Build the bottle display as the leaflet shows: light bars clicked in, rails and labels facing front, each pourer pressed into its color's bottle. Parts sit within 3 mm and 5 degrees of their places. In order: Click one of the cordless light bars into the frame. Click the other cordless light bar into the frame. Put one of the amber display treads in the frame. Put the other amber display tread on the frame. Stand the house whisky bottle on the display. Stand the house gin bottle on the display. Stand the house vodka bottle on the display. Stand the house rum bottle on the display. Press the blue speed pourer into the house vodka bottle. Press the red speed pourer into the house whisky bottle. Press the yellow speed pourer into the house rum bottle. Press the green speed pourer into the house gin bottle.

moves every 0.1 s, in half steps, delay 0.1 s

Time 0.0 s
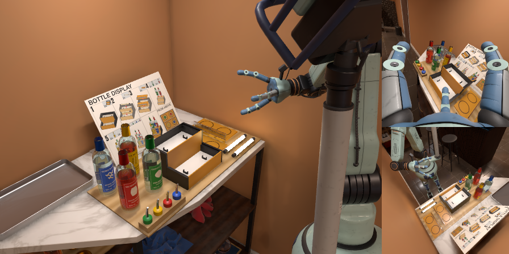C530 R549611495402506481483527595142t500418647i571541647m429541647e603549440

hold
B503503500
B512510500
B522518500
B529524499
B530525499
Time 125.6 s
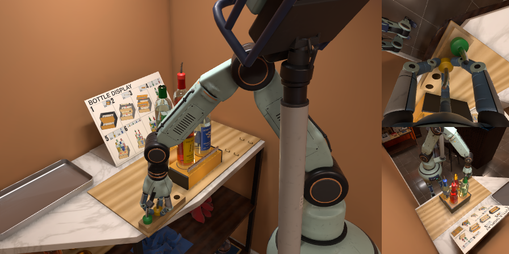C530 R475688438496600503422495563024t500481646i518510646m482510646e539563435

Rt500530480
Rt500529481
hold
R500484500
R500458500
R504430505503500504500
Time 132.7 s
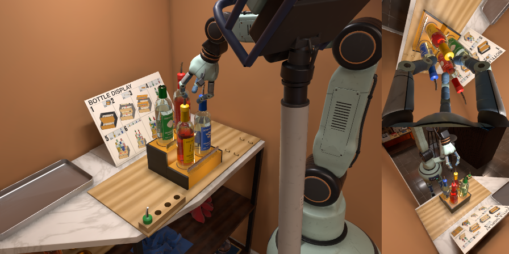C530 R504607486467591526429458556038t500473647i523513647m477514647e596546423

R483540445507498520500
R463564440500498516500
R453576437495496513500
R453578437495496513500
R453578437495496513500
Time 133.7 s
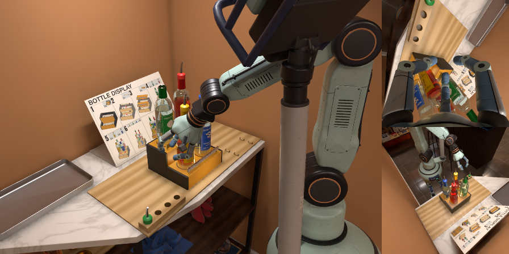C530 R484642452453585522434449556038t500473647i523513647m477514647e594547429

R451572440484500468500
R452572443485500466500
R452570443485500466500
R454572444484500468500
R460576452486500472500
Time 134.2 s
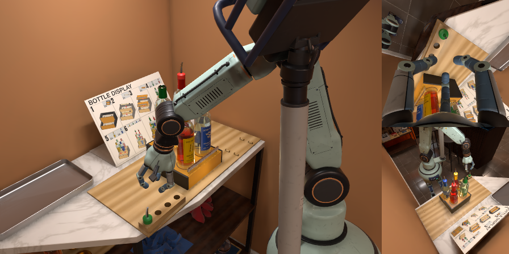C530 R473662436482598509424480561038t500473647i523513647m477514647e562552432

R471576465489500478500
R483568481493500487500
R493554492
R499530497
hold
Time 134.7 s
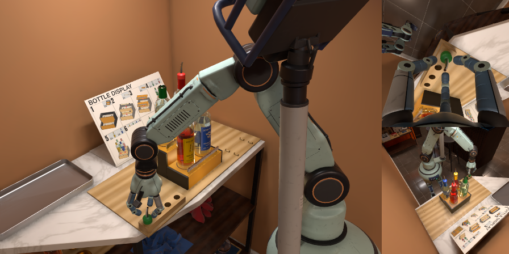C530 R468680429497600503422495562038t500473647i523513647m477514647e540562431

hold
hold
R498514503
R496528507
R494532506
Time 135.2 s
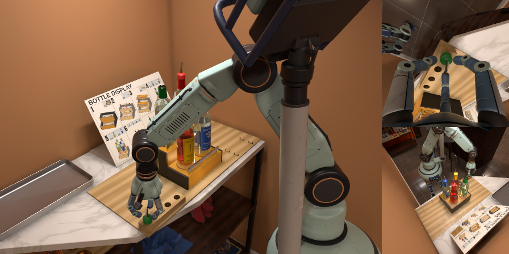C530 R468682429496600503422495562038t500473647i523513647m477514647e539563431

R496526503
R500522500
R500520500
hold
R500504500
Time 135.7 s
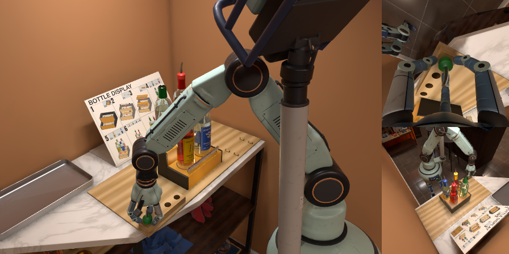C530 R467688430496600503422495562038t500473647i523513647m477514647e535566431

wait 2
Rt500505500i495497500m504497500
hold
Rt500505500i495497500m505497500
Rt500505500i495497500m505497500
Rt500501499i498499499m502499499
Rt500513494i483490491m517491491
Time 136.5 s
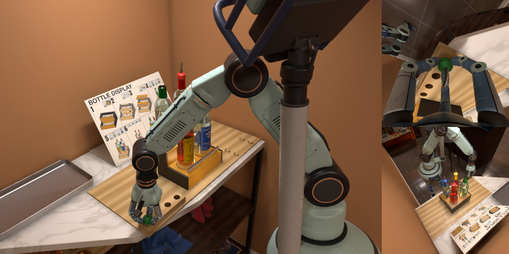C530 R467688430496600503422495562028t500478647i519511648m481511647e535566431

Rt500525486i469482477m531482478
Rt500533479i461478466m539478467
hold
Rt500531480i463479468
Ri464479469
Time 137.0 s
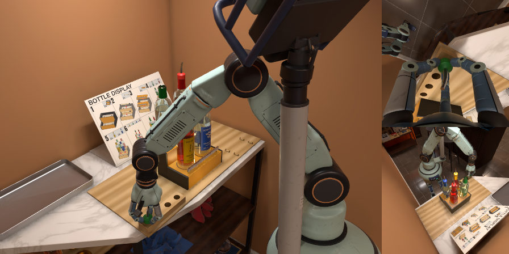C530 R467689430496600503422495562024t500480645i516510645m482510646e535566431

Rt500530481
hold
R500486500
R502460501
R503432504
R503410506
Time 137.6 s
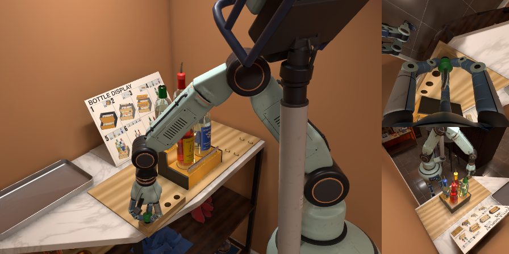C530 R467685430496600503422495562024t500480645i516510645m482510646e537565431

R504400514503500504500
R505398524505500512500
R508402534509500517500
R511406545511500518500
R510410552510500519500
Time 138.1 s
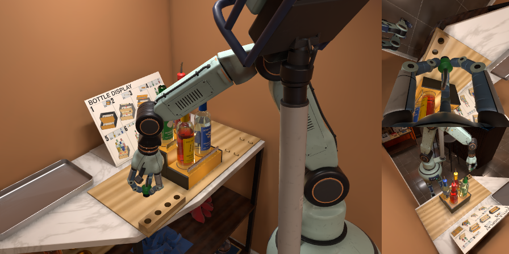C530 R468659435488599507423486562024t500481645i516510645m482510646e554555432

R512412557511500522500
R512412560512500523500
R513414558512500523500
R511416561511500525500
R511420566514500524500
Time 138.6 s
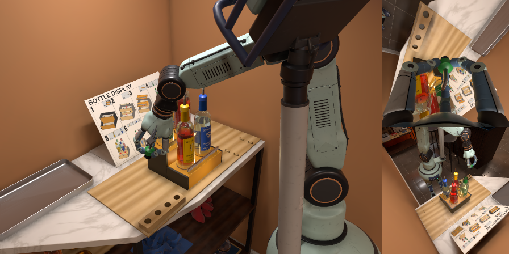C530 R470634451467593516428465559024t500481645i516510645m482510646e574549432

R513424571513500521500
R515430575509500517500
R514434581
R511438587499500497500i464478469m538477466
R509448586494500485500
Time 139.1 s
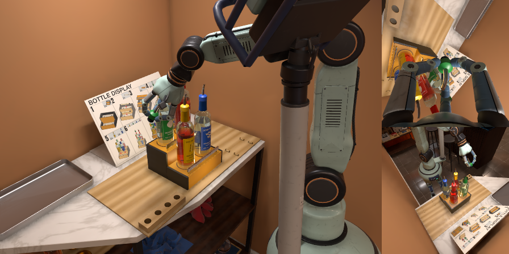C530 R473614471452585522435449556024t500481645i516510645m482510646e586547430

R507458582491500474500
R506464579488500468500
R507470577486500464500
R507476577485502466500
R505482576486502467500
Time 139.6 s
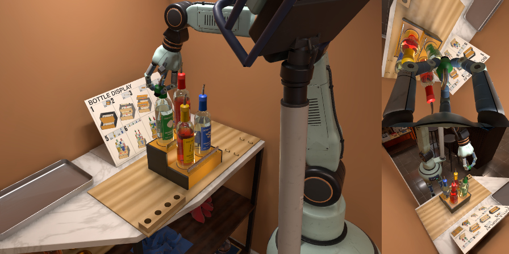C530 R475602493473595513425471559024t500480645i516510645m482509646e568551440

R505486569489502471500m539479467
R505492553490500476500
R503496531494500485500
R500500512
hold
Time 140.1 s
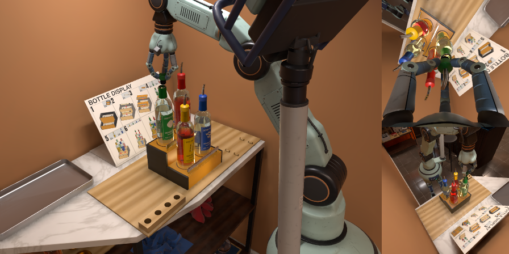C530 R477598509495600503421494561024t500480645i516511645m482509646e546566457

hold
Ri465476470m539480467
R498506503
R493516508
R492524509
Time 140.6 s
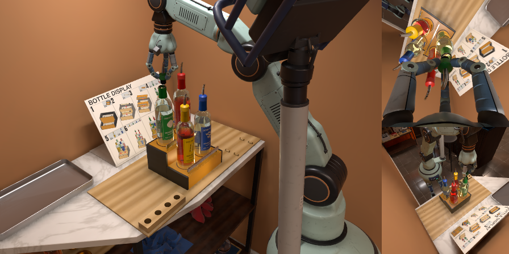C530 R477599509495600503421494561024t500480645i516510645m482510646e546567458

R495526504
R499524502
R500522500
R500522500
R500520500
